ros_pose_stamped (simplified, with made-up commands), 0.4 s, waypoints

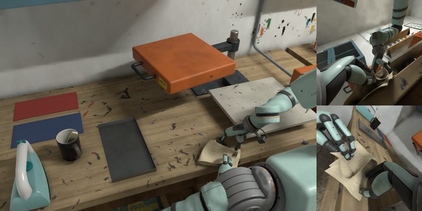R 401 50 14, 0 0 -100, 61 79 0, 31, tips 13 18 104, 18 61 105, 4 61 105. L 334 104 28, 82 -51 -26, -22 13 -97, 0, tips 13 -32 105, 18 -44 106, 3 -44 106. Camera -271 556 832, 75 -24 -61, -32 -95 -1
right_pose: {position: {x: 0.4007, y: 0.0502, z: 0.0137}, orientation: {x: -0.325, y: -0.946, z: 0.000, w: 0.002}}
right_gripper: {position: 0.0305}
right_thumb: {thumb_x: 0.0126, thumb_y: 0.0176, thumb_z: 0.1045}
right_index: {index_x: 0.0178, index_y: 0.0605, index_z: 0.1051}
right_middle: {middle_x: 0.0037, middle_y: 0.0609, middle_z: 0.1052}
left_pose: {position: {x: 0.3342, y: 0.1042, z: 0.0277}, orientation: {x: -0.389, y: 0.692, z: -0.531, w: 0.296}}
left_gripper: {position: 0.0000}
left_thumb: {thumb_x: 0.0129, thumb_y: -0.0323, thumb_z: 0.1053}
left_index: {index_x: 0.0183, index_y: -0.0443, index_z: 0.1062}
left_middle: {middle_x: 0.0033, middle_y: -0.0442, middle_z: 0.1057}

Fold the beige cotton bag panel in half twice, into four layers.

right_pose: {position: {x: 0.4010, y: 0.0506, z: 0.0130}, orientation: {x: -0.325, y: -0.946, z: -0.001, w: 0.001}}
right_gripper: {position: 0.0295}
right_thumb: {thumb_x: 0.0126, thumb_y: 0.0182, thumb_z: 0.1041}
right_index: {index_x: 0.0177, index_y: 0.0602, index_z: 0.1054}
right_middle: {middle_x: 0.0038, middle_y: 0.0611, middle_z: 0.1052}
left_pose: {position: {x: 0.3379, y: 0.0985, z: 0.0255}, orientation: {x: -0.406, y: 0.676, z: -0.529, w: 0.315}}
left_thumb: {thumb_x: 0.0136, thumb_y: -0.0444, thumb_z: 0.1014}
left_index: {index_x: 0.0172, index_y: -0.0359, index_z: 0.1031}
left_middle: {middle_x: 0.0036, middle_y: -0.0399, middle_z: 0.1039}
